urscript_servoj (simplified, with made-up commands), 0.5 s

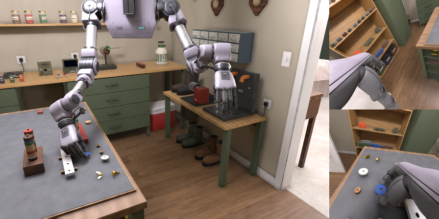R joints 31 -3 47 32 -49 -16, 610 -134 33, -12 41 -90, 98 18 -4, 16, tips 15 25 124, 22 68 126, 5 43 74, -11 40 66, -27 38 60. L joints 24 25 91 25 -78 0, 592 425 254, 0 0 -100, -100 0 0, 96, tips 15 12 123, 26 -105 124, 5 -106 125, -16 -106 122, -40 -102 103. Torso joints 754. Base. Camera 1496 253 584, -93 -4 -36, -5 100 0
right: servoj([0.5405, -0.0494, 0.8138, 0.5508, -0.8490, -0.2772])
right: rq_move(212)
right: set_thumb([0.015, 0.025, 0.124])
right: set_index([0.022, 0.068, 0.126])
right: set_middle([0.005, 0.043, 0.074])
right: set_ring([-0.011, 0.040, 0.066])
right: set_little([-0.027, 0.038, 0.060])
left: servoj([0.4206, 0.4303, 1.5861, 0.4295, -1.3586, 0.0073])
left: rq_move(0)
left: set_thumb([0.015, 0.012, 0.123])
left: set_index([0.026, -0.105, 0.124])
left: set_middle([0.005, -0.106, 0.125])
left: set_ring([-0.016, -0.106, 0.122])
left: set_little([-0.040, -0.102, 0.103])
set_torso([0.754])
set_base([0.000, 0.000, 0.0000])

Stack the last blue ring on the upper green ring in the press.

right: servoj([0.5405, -0.0503, 0.8121, 0.5493, -0.8461, -0.2779])
right: rq_move(255)
right: set_thumb([0.016, 0.036, 0.121])
right: set_index([0.021, 0.056, 0.123])
right: set_middle([0.005, 0.043, 0.071])
right: set_ring([-0.011, 0.040, 0.063])
right: set_little([-0.027, 0.038, 0.057])
set_base([0.000, 0.000, -0.0001])
